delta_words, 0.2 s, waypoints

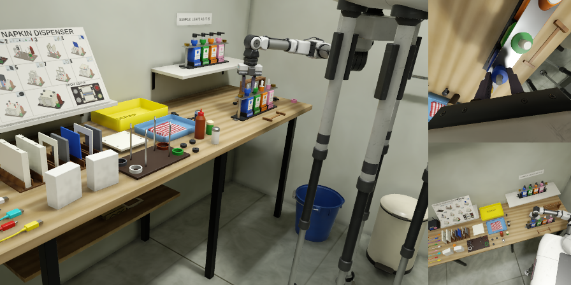R 197 441 1808, 0 100 0, 99 0 14, 32. Base. Camera 581, 3 38 93, 100 -8 0

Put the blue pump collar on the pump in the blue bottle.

R down 2 near 2 cw 30 close 10 B500500500
